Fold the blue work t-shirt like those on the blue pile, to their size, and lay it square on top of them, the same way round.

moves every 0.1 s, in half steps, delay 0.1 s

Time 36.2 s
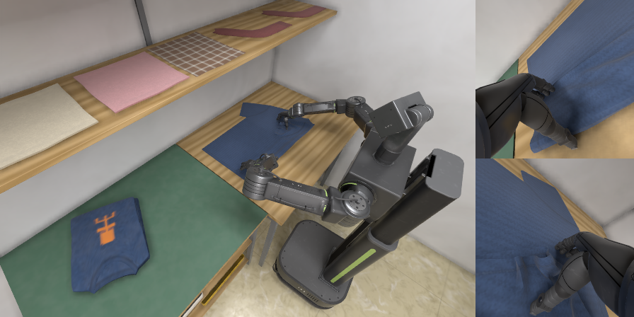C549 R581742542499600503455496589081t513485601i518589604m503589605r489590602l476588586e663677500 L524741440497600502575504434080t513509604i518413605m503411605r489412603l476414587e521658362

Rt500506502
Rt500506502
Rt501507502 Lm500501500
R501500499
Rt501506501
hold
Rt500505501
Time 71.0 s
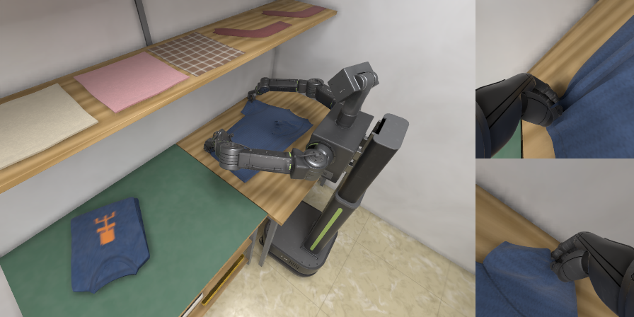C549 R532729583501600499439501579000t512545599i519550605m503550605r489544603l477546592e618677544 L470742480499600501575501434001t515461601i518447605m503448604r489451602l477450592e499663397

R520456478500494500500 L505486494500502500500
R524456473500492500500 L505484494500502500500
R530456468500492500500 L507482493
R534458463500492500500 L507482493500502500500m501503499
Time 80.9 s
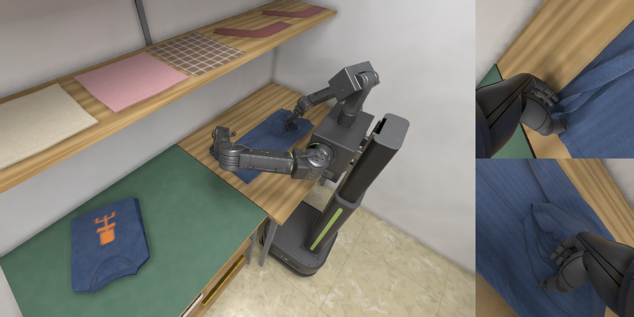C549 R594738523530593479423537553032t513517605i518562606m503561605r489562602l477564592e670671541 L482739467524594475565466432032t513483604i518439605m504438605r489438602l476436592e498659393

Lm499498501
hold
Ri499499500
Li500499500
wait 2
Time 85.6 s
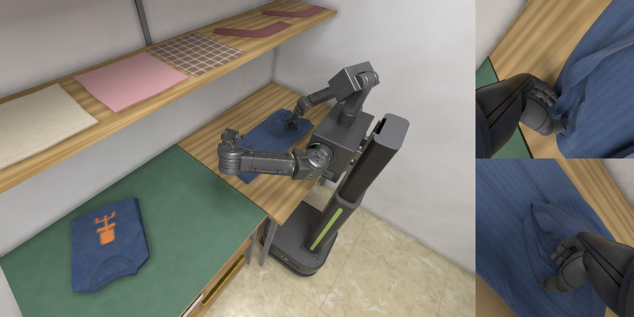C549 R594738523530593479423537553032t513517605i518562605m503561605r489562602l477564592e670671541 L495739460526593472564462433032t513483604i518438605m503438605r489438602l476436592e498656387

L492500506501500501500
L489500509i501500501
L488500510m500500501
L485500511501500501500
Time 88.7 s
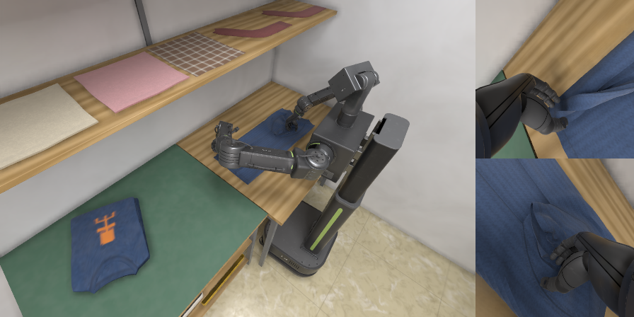C549 R594738523530593479423537553032t513517605i518562605m503561605r489562602l477564592e670670541 L485733471521595478567470432024t513479604i517443605m503442605r489442602l477439592e499655394

L534500540507498507500t500501500i500501500m501500500l500505500
L533508538507498507500t501493498i500505499m500501499
L530518533507498507500t500498500i500501500m500501500
L524524527507498507500t500495499i500503499m500502500
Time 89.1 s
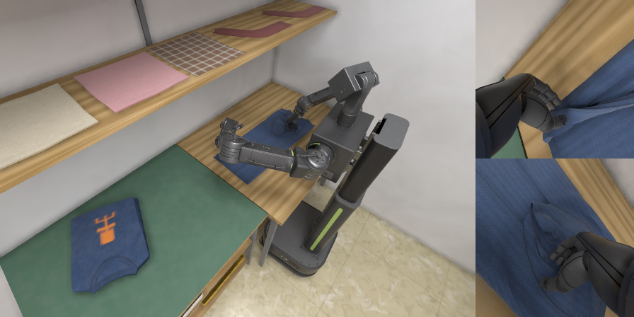C549 R594738523530593479423537553032t513517605i518562605m503561605r489562602l477564592e670671541 L490732478518597482569475432017t513476604i517447605m504445605r489447602l477444592e500654399

L518526519506498505500t501489497i500506498m500504499
L512528511507498504500t500502500i500499500m499500500
L509524505t499504501m500499500r500504500l500504500
L504520501t499506502m500499500r501500500l500500499
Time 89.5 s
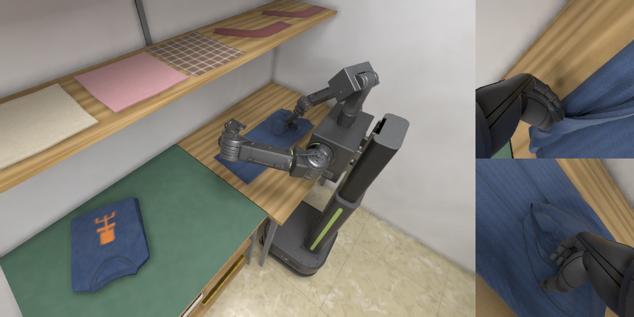C549 R594738523530593479423537553032t513517605i518562605m503561605r489562602l477564592e670671541 L493736482515598485570479432005t514468602i517452604m503448604r489447602l477445592e500656403

L501516499501500501500m500500501r500499500
L500514497r500498500l500498500
L500512497t500499500r500502500l500502500
L500512497t501494498i500503499m500501499r500506500l500506500
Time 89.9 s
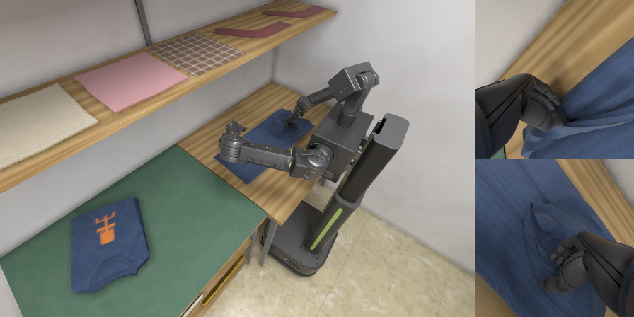C549 R594738523530593479423537553032t513517605i518562605m503561605r489562602l477564592e670671541 L493739482514598487570481432014t513474604i517448605m503447606r489447602l477445591e500658403

Lt501493498i500504499m500502499
Lt500496499i500503500m500501499
L501502499t500498500i500501500
Lt500500501
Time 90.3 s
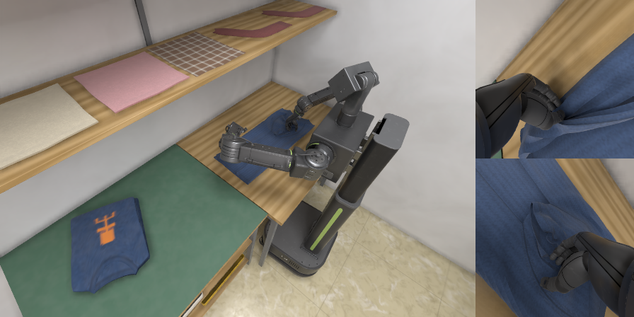C549 R594738523530593479423537553032t513517605i518562605m503561605r489562602l477564592e670671541 L493741482514598487570481432006t513469603i517451604m503449605r489452602l477451591e500659403

Lt500501500
Lt500501500i500499500r500501500
Lt500502501l500501500
L500500497497500497500
L500502497494502495500
L501502496t500501500i500499501r500499500l500499501
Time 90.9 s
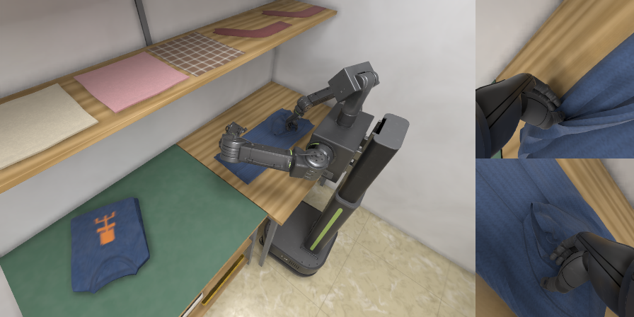C549 R594738523530593479423537553032t513517605i518562605m503561605r489562602l477564592e670671541 L493741482514598486570480432009t513471604i517450604m503448605r489454602l477452591e500659404

L505500494500502500500t500502500m500499501r500496500l500496501
L507500493504500504500t499507500i500494501m500495501r500492500l500491500e500492497
L508500491507500507500t499503500i500498500m500499500r500494500l500495500e498496493
L508500491507500507500t500507500i500493500m500494500r500491500l500493500e498494490
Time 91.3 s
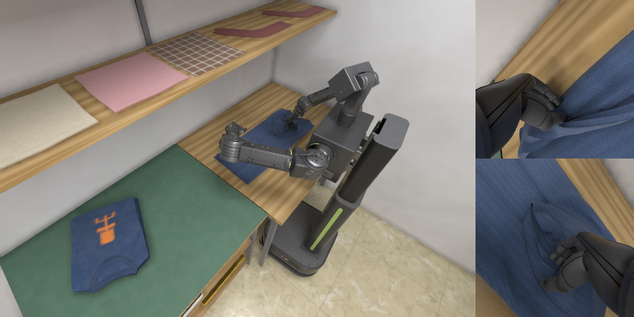C549 R594738523530593479423537553032t513517605i518562605m503561605r489562602l477564592e670671541 L494741482515598486570480431015t513474604i517447605m503446605r489448602l477446592e500659404

L508500491507500507500t500501500i500496500m500497500r500497500l500498500
L507500490506500505500t500506500i500490500m501492500r500493500l500493500
L507500490506500505500t500502500i501494500m501495500r500499500l500498500
L505500491506500505500t500507500i501489500m501490500r500494500l500493500
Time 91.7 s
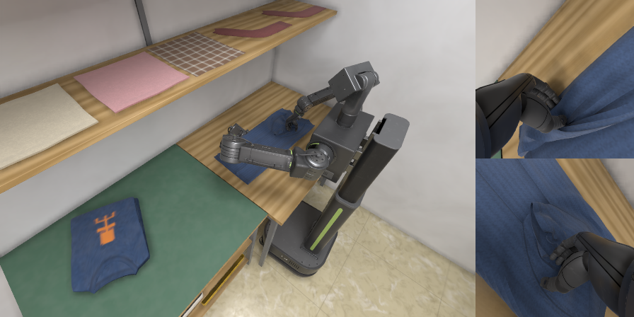C549 R594738523530593479423537553032t513517605i518562605m503561605r489562602l477564592e670671541 L495741481511599489570485431024t513478604i517442605m503441605r489442602l477441592e500659402

L507500493t500503500i500493500m500494500r500498500l500498500
L507500493504500504500t500510500i500489500m500490500r500493500l500493500
L507500493t500507501i500493500m500494501r500497500l500497500
L505500491503500503500t500514500i500489499m500490500r500493500l500492500
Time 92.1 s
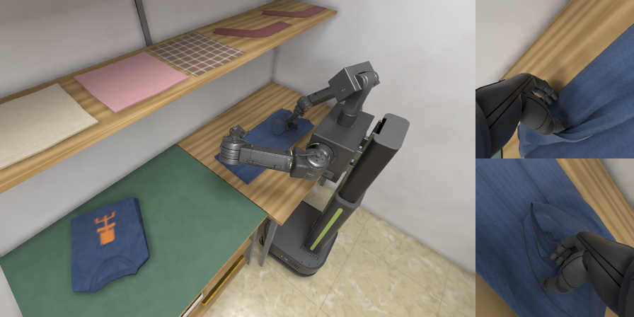C549 R594738523530593479423537553032t513517605i518562605m503561605r489562602l477564592e670671541 L496741480508599492571488430037t512483604i518433605m504433604r489437602l477435592e499659401

L505502491503500503500t500510500i500494500m499494501r500497500l500497500
L505502491503500503500t500515499i500493500m499490500r500493500l501495500
L508500491503500503500i500502501m500498500r500496500l500496500
L508500491503500503500t501510499i500501501m500497500r500494500l501496500
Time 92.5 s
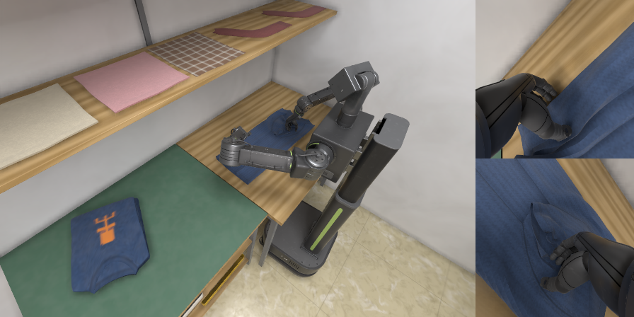C549 R594738523530593479423537553032t513517605i518562605m503561605r489562602l477564592e670671541 L496741479507600493571490430059t513496604i518424605m503424605r489430602l477429592e499659399

L507500493t500508499i500500501m500498500r500494500l500496499
L507500493503500503500i500497500m500499500l500496498
L507500493t500505500i500497500m500498500r500495500l500495498
L505500491i500497499m500498500r500496500l500495498
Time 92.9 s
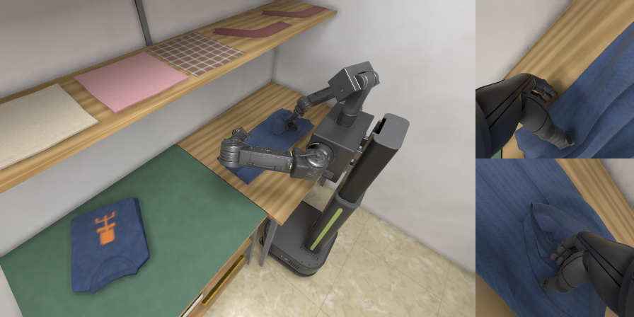C549 R594738523530593479423537553032t513517605i518562605m503561605r489562602l477564592e670671541 L497741478505600495571492430069t513505603i518424606m503422605r489424602l477425592e499660398

L505498491501500501500i500497500l499495498
L507498493501500501500t500502500i500496500m500497500r500496500l499494498
L507500493t499500500i500498500m500498500r500498500l499496498
L507500493501500501500t499502500i500496500m500496500r500496500l500494497
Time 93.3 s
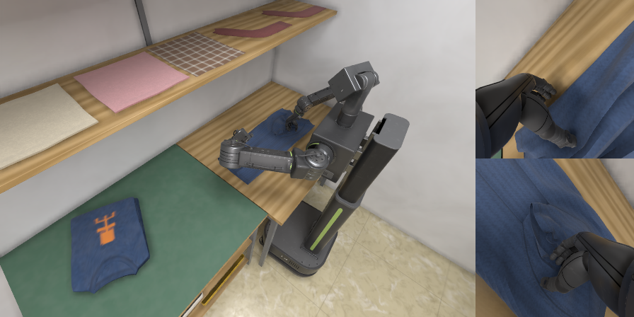C549 R594738523530593479423537553032t513517605i518562605m503561605r489562602l477564592e670671541 L498741477505600495571493430075t513507604i518420605m503420605r489419602l477421590e499660397

L505500491l500496498
L504500493501500501500
Lt500500501
L503498497
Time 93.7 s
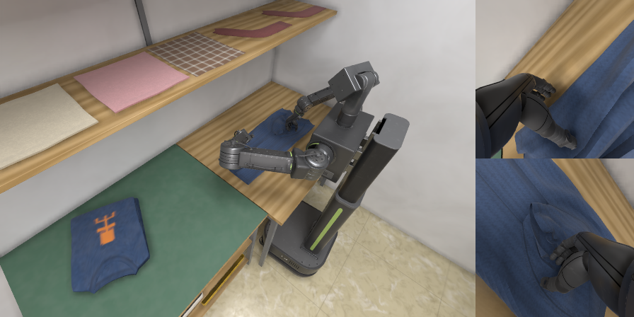C549 R594738523530593479423537553032t513517605i518562605m503561605r489562602l477564592e670671541 L499742476504600496571494430079t512508604i518416605m503416605r489416602l477419589e499660396

Lt500499500
Lt500498500
Lt500498501
hold
hold
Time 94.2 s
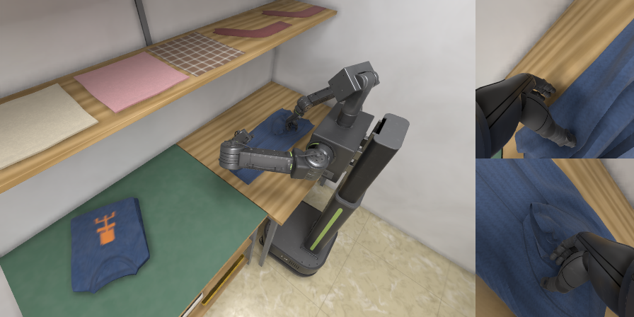C549 R594738523530593479423537553032t513517605i518562605m503561605r489562602l477564592e670671541 L499741476504600496571494430077t513506604i518416605m503416605r489416602l477418589e499660396

Lt500499500
Lt500499500
Lt500499500
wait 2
L501500496506500505500
L504500493510500509500
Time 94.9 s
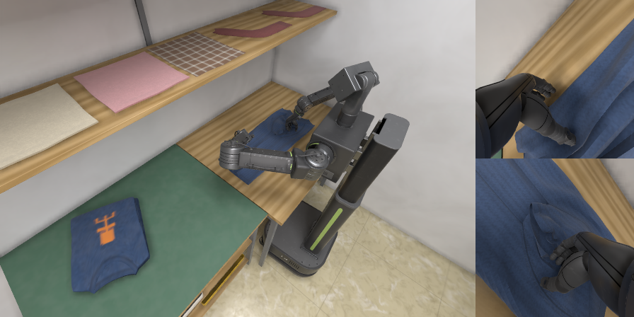C549 R594738523530593479423537553032t513517605i518562605m503561605r489562602l477564592e670671541 L499741476504600496571495430076t513505605i518416605m503416605r489416602l477418589e499660396

L505498491515500514500
L507498493515500514500
L503498497512500511500
L499500501e499506501
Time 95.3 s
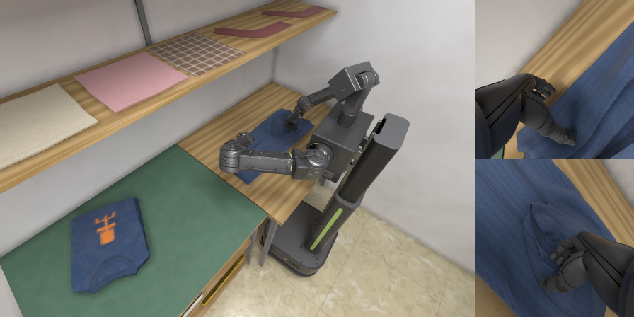C549 R595738523530593479423537553032t513517605i518562605m503561605r489562602l477564592e670671541 L499741476497600503571504430076t513505605i518416605m503416605r489416602l477418589e498662394

L493502505e502502507
L490502507e500500508
L488502510e500502508
L486502512e499502510
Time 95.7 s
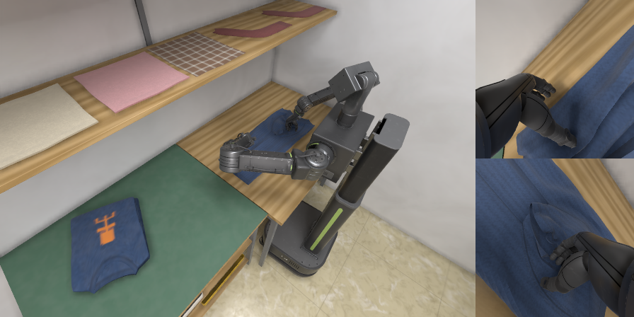C549 R595738523530593479423537553032t513517605i518562605m503561605r489562602l477564592e670671541 L498741477496600504571506430078t513507604i518416605m503416605r489416602l477418589e498662394

L486502512t499496500e502500513
L485502513
L485500513
L485500513t500495501
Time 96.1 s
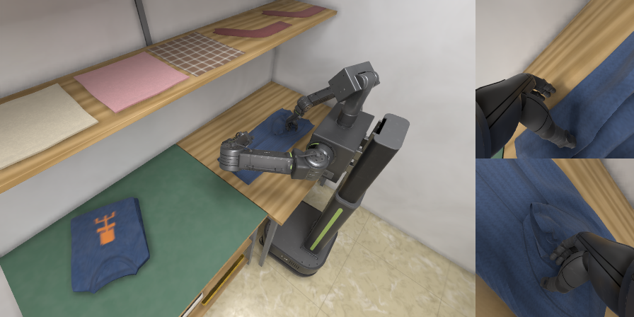C549 R595738523530593479423537553032t513517605i518562605m503561605r489562602l477564592e670671541 L496741479496600504571506430078t512507604i518416605m503416605r489416602l477418589e499662395

L486500512
Ri500500501 L489502512
L489500509
L492500509t501497501
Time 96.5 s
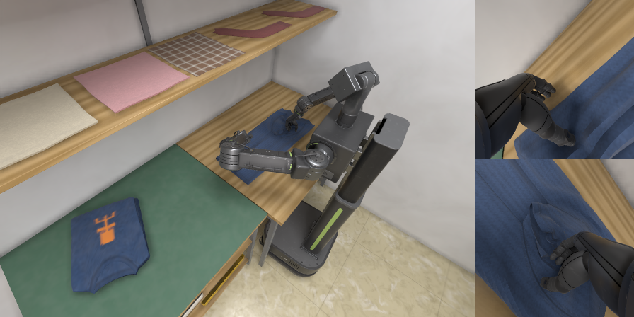C549 R594738523530593479423537553032t513517605i518562606m503561605r489562602l477564592e670671541 L494741481496600504571506430076t512505604i518416605m503416605r489416602l477418589e499662397

hold
Ri500500499
hold
L499500499
hold
